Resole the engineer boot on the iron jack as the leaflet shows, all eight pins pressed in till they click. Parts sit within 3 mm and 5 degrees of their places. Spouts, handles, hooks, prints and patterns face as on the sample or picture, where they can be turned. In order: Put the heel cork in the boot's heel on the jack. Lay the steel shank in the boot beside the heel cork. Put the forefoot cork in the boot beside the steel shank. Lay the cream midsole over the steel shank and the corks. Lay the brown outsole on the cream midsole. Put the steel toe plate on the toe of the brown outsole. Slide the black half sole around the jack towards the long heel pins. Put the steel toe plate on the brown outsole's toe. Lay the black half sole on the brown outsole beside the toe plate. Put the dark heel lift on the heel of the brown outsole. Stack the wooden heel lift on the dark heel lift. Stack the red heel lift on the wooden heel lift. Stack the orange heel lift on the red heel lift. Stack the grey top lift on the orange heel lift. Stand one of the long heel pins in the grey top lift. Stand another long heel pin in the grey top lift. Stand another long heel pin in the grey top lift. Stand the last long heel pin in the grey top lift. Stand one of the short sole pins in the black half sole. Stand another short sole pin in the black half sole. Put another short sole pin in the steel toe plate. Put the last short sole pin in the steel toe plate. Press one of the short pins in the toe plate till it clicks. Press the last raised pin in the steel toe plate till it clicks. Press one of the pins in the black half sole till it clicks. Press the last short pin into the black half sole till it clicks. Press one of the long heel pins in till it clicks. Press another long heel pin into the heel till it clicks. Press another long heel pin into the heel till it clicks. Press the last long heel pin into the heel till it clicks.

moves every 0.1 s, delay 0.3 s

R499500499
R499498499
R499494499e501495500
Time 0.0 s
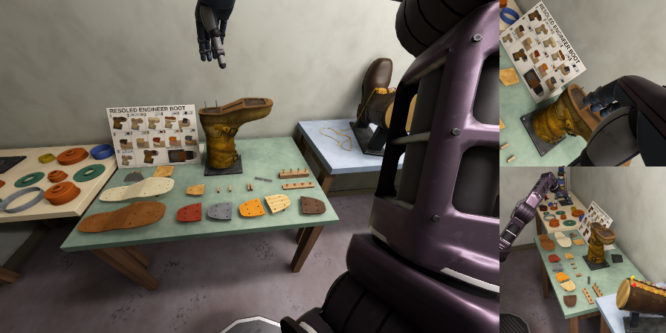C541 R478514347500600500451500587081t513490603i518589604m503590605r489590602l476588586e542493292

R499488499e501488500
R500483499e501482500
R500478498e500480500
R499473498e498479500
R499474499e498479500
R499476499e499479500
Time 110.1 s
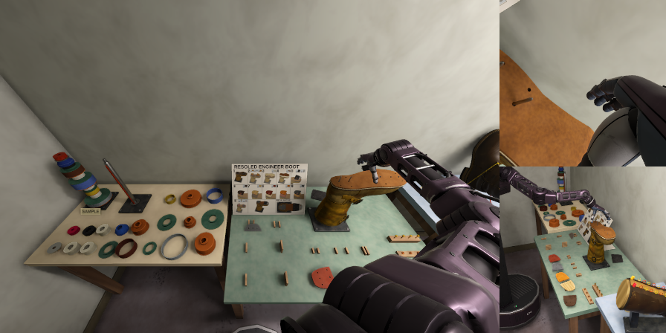C541 R615614369534594501498500600081t513484600i518596600m504598600r490597598l477591583e597569279

R443506488503484498500e502508489
R443511489504483498500t500497499l500503498e501507492
R445516489504482498500
R446520490504481498500l499503498
R449524491504481497500l500501499
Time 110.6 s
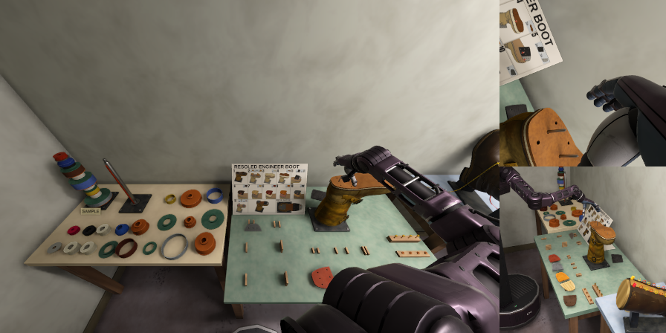C541 R588613363536592515474495596081t513484600i518596600m504596601r490597598l477592583e599574271

R452528492504481497500
R455530493504481497500
R457532494504481497500
R459535495504481497500
R460537495503481497500
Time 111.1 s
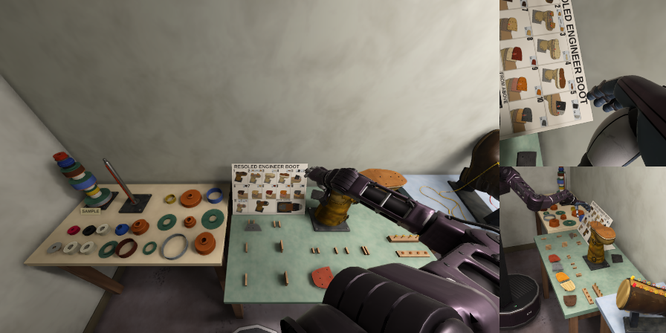C541 R562625360533588533444490582081t513483600i518596600m504596601r490597598l477594581e598577271

R463538496503481496500
R463540496504481496500
R463541496504481496500
R462543496504481496500
R462543497505481495500
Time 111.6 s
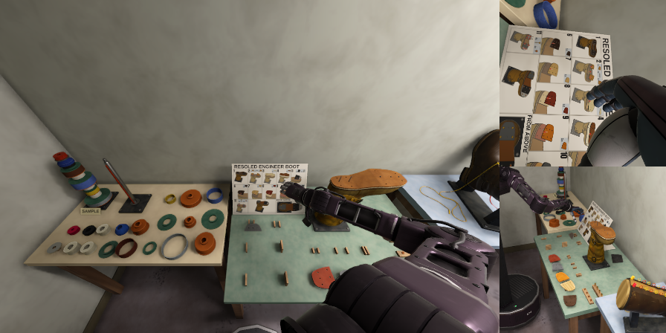C541 R542643358525584549419490558081t513483600i518596600m504596601r490597598l477595581e593584277

R462543497505482496500
R462542496504484496500
R462541495503485496500
R461540495503486497500
R461539495503487497500
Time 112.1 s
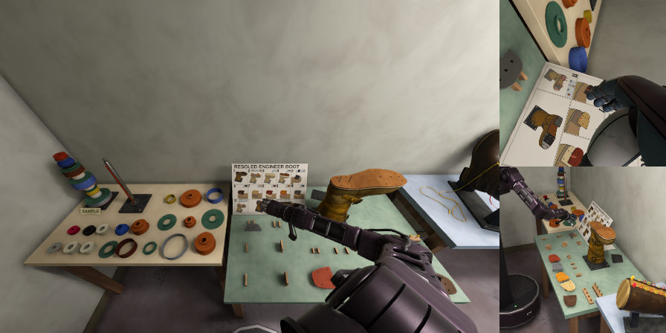C541 R522665357513577562404494528081t513483600i518596600m504596601r490597598l477595581e581600281

R466536495503490497500
R473532496502492498500
R484527496
R493520498500498500500
R498511499
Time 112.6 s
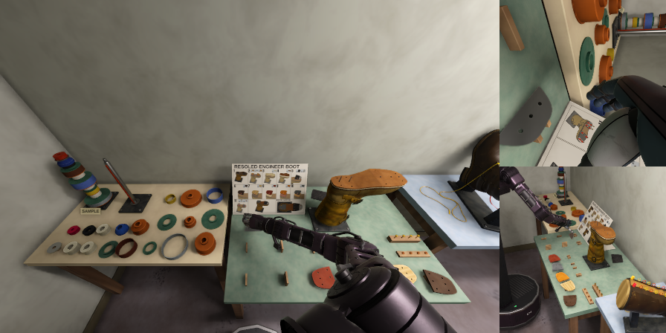C541 R503685355503573568400499506081t513483600i518596600m504596601r490597598l477595581e563612286

hold
R500500499
hold
hold
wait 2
R501500500
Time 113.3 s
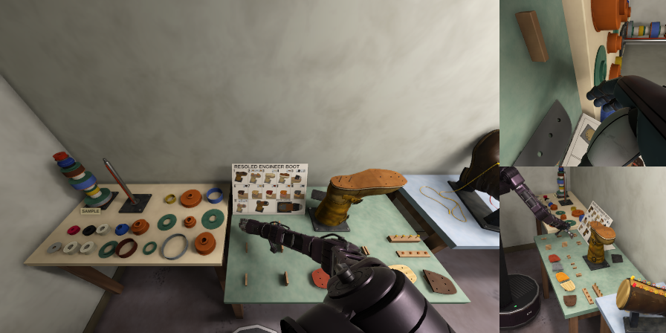C541 R500693355501573568400499503081t513483600i518596600m504596601r490597598l477595581e555616287

R501501500
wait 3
R500504501503499499500
R501510501505498499500
R501516500506498499500
R501518499506498500500
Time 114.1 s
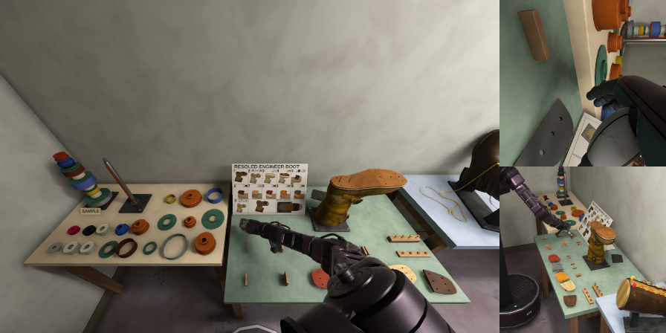C541 R500693355501573568400499503081t513483600i518596600m504596601r490597598l477595581e555616287

R500515499504499500500
R500510499
R499505500
hold
hold
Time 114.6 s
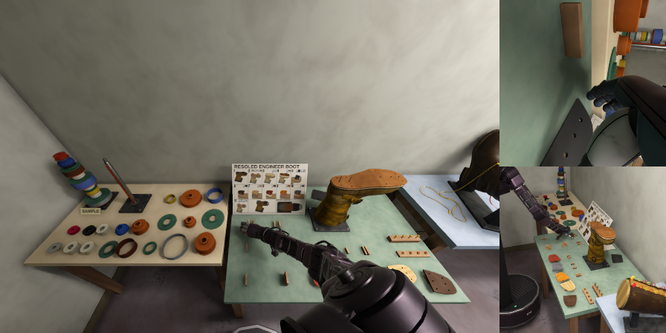C541 R501700355500567574400500500081t513483600i518596600m504596601r490597598l477595581e546620285

hold
Rt500511505i500488505m500490504r500487504l500490507
Ri500487505
Rt500512504i500488504m500490503r500489503l500491506
Rt500510501i500492501m500492501r500493501l500492504
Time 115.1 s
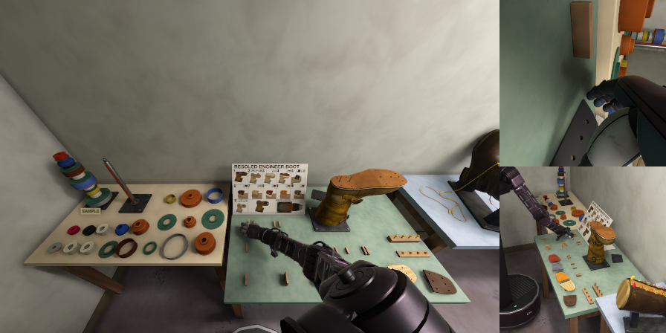C541 R501701355500567575400500500081t513483600i518596600m504596601r490597598l477594581e544621285

Rt500497499i500497501m500494501r500495500l500496502
Rt500495499m500494501r500495500l500497501
Rt500499500i500495501m499500500r500495500l500497501
Rt500508502i500492502m500499500
Rt500516504i500488502m500497500r500497500l500497501
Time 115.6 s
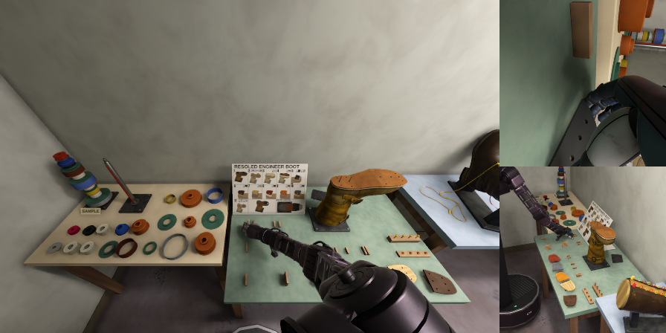C541 R501701355500567575400500500080t513491603i517585605m504582605r490581602l477581589e544621285

Rt501516503i500489501
Rt501513503
Rt502513503i500488501
Rm500498500
hold
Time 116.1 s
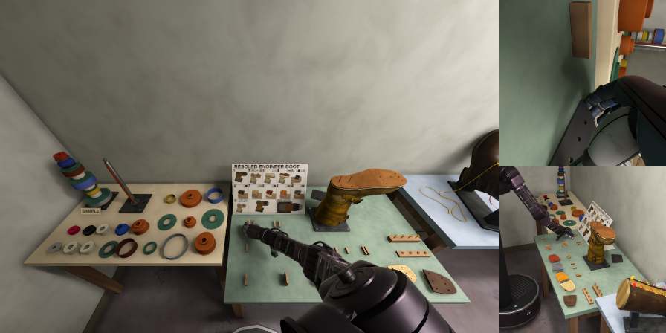C541 R501701356500567575400500500076t511492604i517583605m504579606r490576602l477577590e544621285

hold
R500499499
R500496499
R500492500
R499488500t502515503i500485501m500496500r500497500l500497501
R499479499
R499472495499500500500
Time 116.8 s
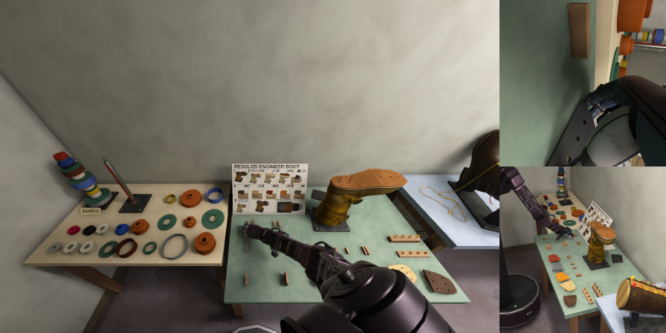C541 R501701355500567574400500500076t513492604i518582605m504578606r490576602l477577590e545621285

R499472488498501500500
R498477479497501500500
R497481470496501501500
R497483465495501501500
R498487469t499515503i499487501m500498500
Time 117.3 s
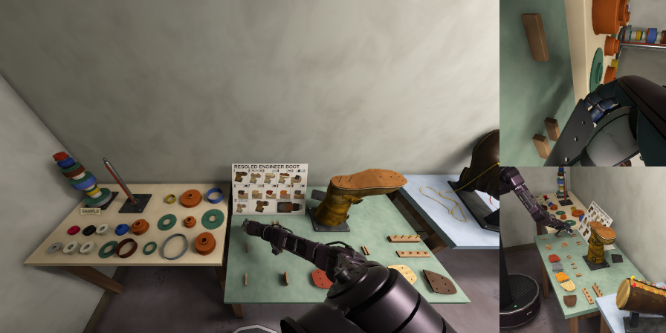C541 R501689352501568573400500501075t514491604i518581605m504576606r490573602l477574591e557617282

R498490477498501500500
R499495488
hold
hold
hold
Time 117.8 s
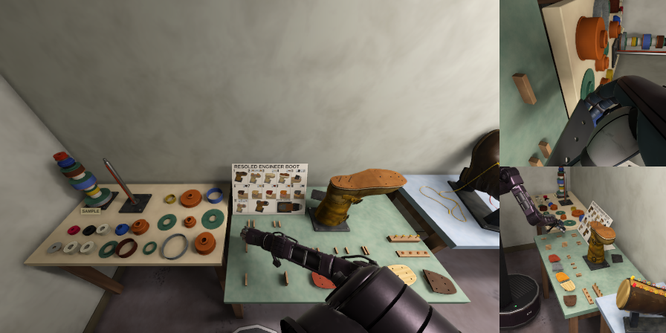C541 R500683338502573569400499503075t513491604i518581605m504576606r490573602l477574591e567617273

hold
hold
R498500500
hold
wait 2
B499498500
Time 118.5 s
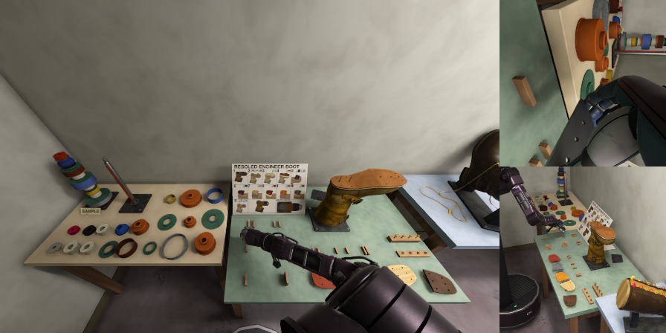C541 R500683338502573569400499503075t513491604i518581605m504576606r490573602l477574591e567617272

B496493500
B491484500
B486476500
B481468500
B478461499
B474455499
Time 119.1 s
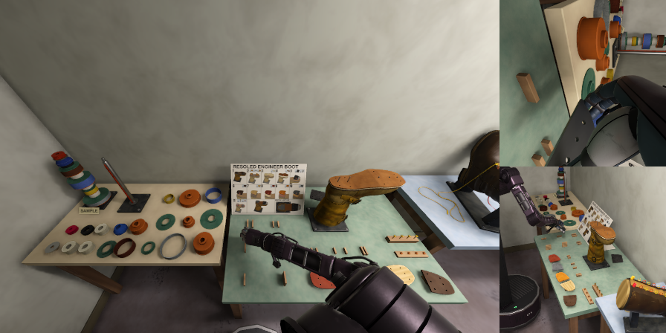C541 R501683338502573569400500503075t512491604i518581605m504576606r490573602l477574591e569617272

B471450499
B469446500
B468443500
B466442500
B466442499
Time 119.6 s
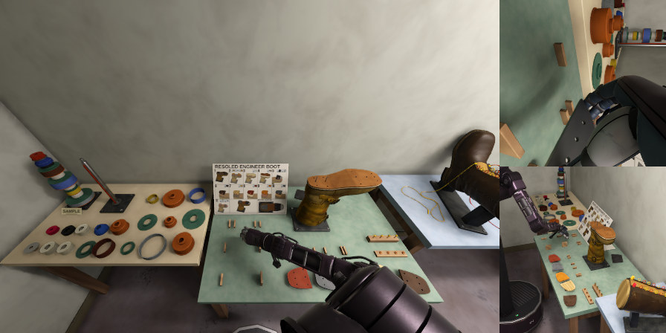C541 R500683338502573569400499503075t512491604i518581605m504576606r490573602l477574591e568617272

B466441499
B468444499
Rt500514503i499486501 B469446500
B471450500
B474456500
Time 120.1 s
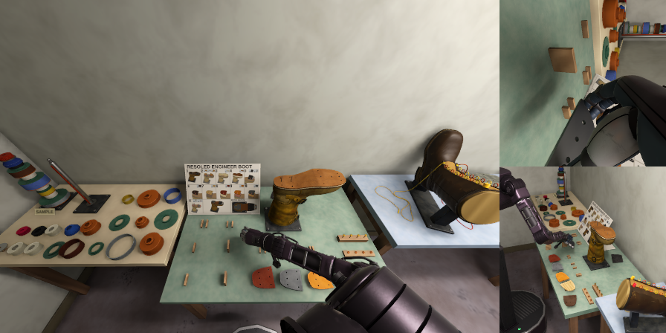C541 R500683338501573569400499503075t512491604i518581605m504576606r490573602l477574591e567617273

B478462499
R498500499 B482469500
B487476500
B491484500
B496493500
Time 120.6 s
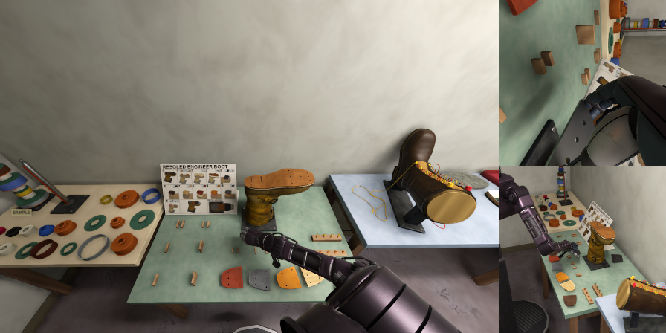C541 R499683338501573569400499503075t512491604i517581605m504576606r490573602l477574591e566617272

hold
hold
hold
hold
hold
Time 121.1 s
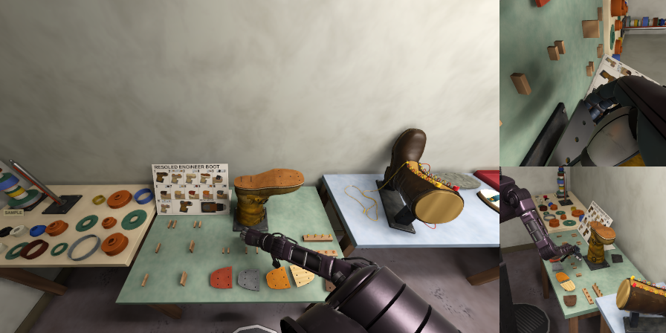C541 R499683337501573569400499503075t512491604i517581605m504576606r490573602l477574591e567617272

hold
hold
R499488499
R500475499499501501500
R501462499495505503500
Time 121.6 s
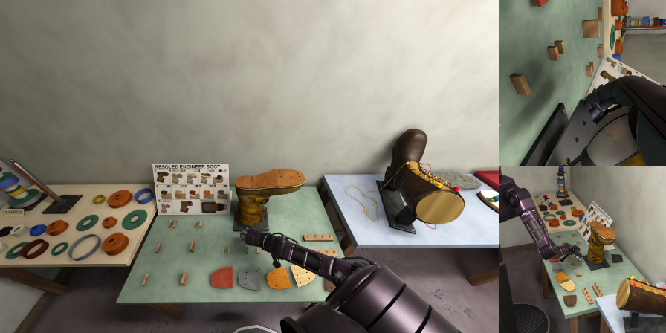C541 R500683338502573569400499503075t512491604i517581605m504576606r490573602l477574591e567617272

R501453499492509505500
R501450499490511507500
R501451499489512508500
R502455499489512509500
R503459500489512509500
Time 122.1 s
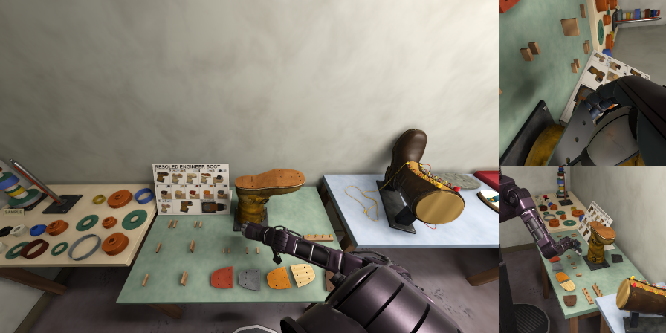C541 R500669337503577564401496510075t512491604i517581605m504576606r490573602l477574591e574611274

R504461501490513509500
R505462501490513509500
R507463502490513509500
R508463503491514509500
R510465504492515509500
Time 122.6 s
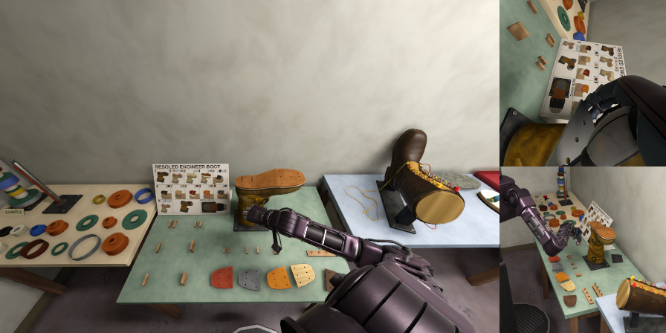C541 R502646337502588547407484533075t512491604i517581605m504576606r490573602l477574591e580604277

R511466506493515508500
R513468508493515507500
R515468509493516506500
R518470511494517506500
R520472514495518505500
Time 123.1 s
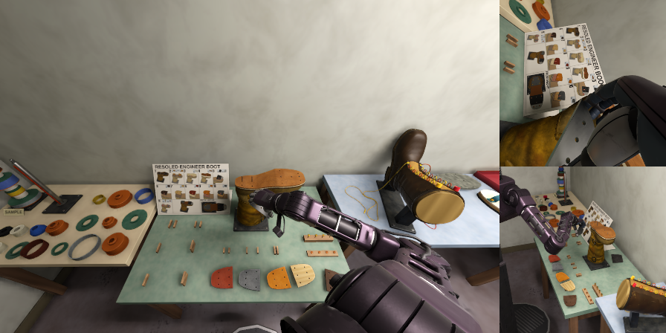C541 R507628338497595533422477558075t512491604i517581605m504576606r490573602l477574591e585598278

R522476517495518503500
R524479519494518502500e504485510
R526483521494518501500e509473512
R527487523494517501500e512464512
R528491526494517500500e511459513
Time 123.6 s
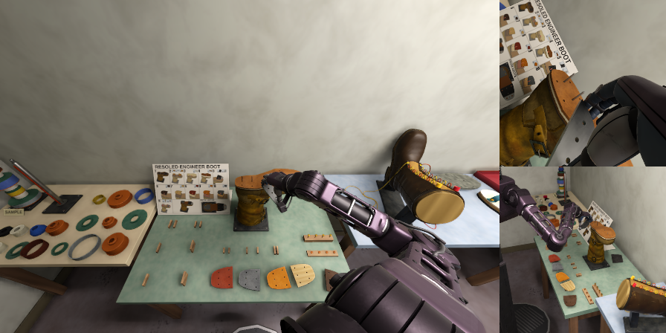C541 R517613344496597523446478581075t512491604i517581605m504576606r490573602l477574591e586593281

R530495528493517499500e506465513
R532501531493518499500e500475513
R533507533493517500500e496487512
R532514532493515500500e492499512
R527520528494512501500
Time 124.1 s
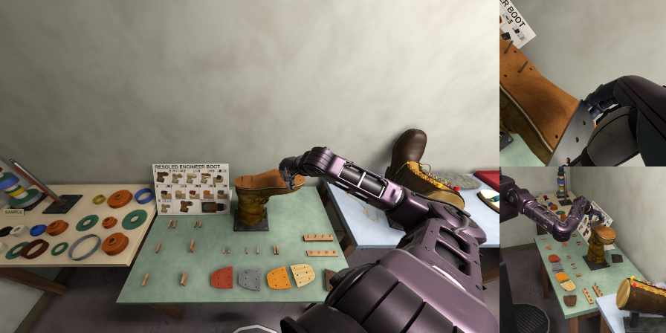C541 R532607357500599512474489596075t512491604i517581605m504576606r490573602l477574591e591576287

R516522518497508501500
R507520508499505500500
R501512501
R499504499
R499500499500500500500
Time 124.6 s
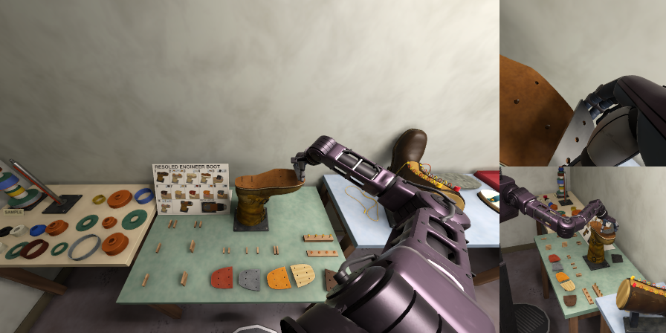C541 R547615371500600500499500600075t512491604i517581605m504576606r490573602l477574591e587577292

hold
hold
R499502501499500495500
R499504502498501490500e491502510
R498506502498501491500e492500510
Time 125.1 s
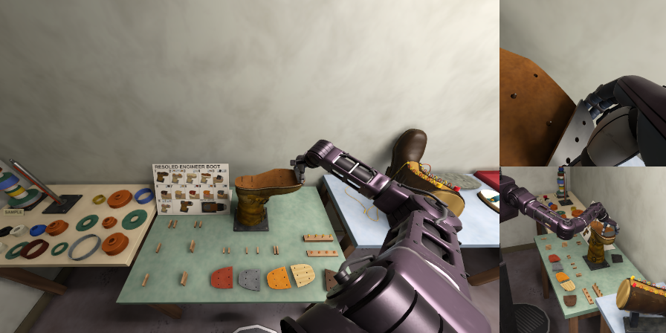C541 R548618371500600500501500600075t512491604i517581605m504576606r490573602l477574591e586579292

R499507501498500494500e495500506
R500504500499500497500e498500502
hold
hold
hold
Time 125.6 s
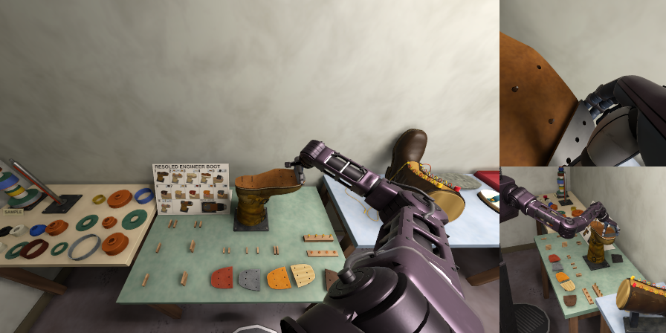C541 R549621372512599497502503600075t512491604i517581605m503576606r490573602l477574591e584579295

R498500499t501507502i500493501m500499500
Rt500499500i500499500m500499500
Rt500498499i500502500m500502500r500502500l500502500
Rt500496498i500504500m500505500r500505500
Rt500492496i500511498m500518498r500517500l500511496
Rt500490494i500513495m500518496r500519497l500517491
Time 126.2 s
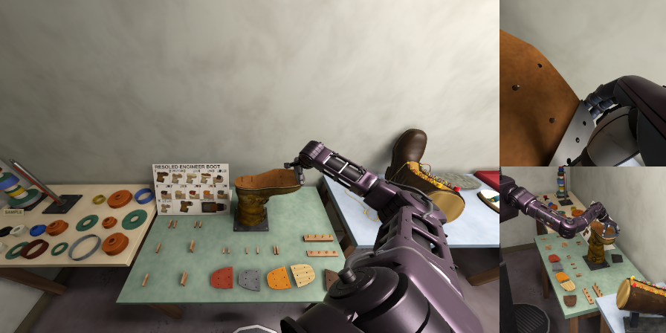C541 R548621372512599497502503600076t512490603i517581605m503576606r490573602l477574591e583580296

R500499499t501496497i501509496r500515496
Rt501501500i501503498m500504498r500508497
Rt503503502i501503498
Rt500502502l500501499
R499495499
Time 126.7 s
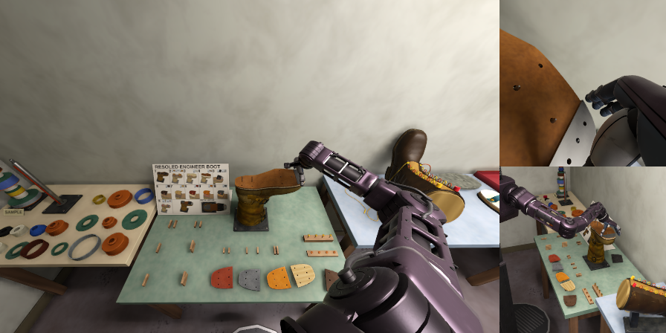C541 R548621372512599497502503600081t512480598i517594602m503595603r490592600l476590584e583579296

R499488499t501500500l500501499e503488502
R499480499t500500499l500501499e505481503
R500474499e505479503
R500475499t499500500e503483503
R499479499e502487502
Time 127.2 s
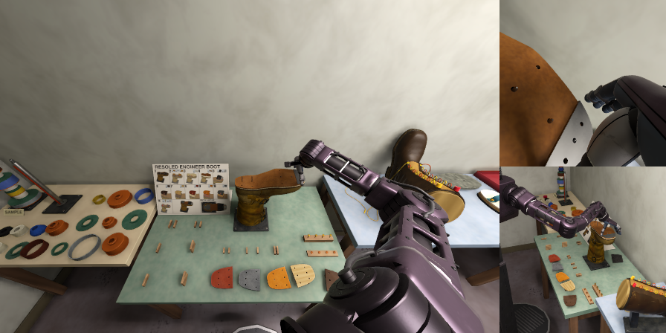C541 R548619372512599497502503600081t513483601i518593603m503595602r490596599l477591583e584578296

R499487499l500502499e501493501
Re501496500
Rl499502498
Rl499502499
hold
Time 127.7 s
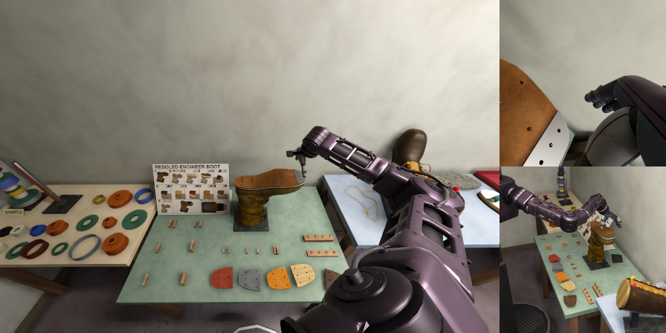C541 R549609372512599497502503600081t513484600i518593602m503595602r490596599l477591584e585570297

hold
R499500501501499499500
R499503505504496497500
R499506511508492494500
R498509516511487491500
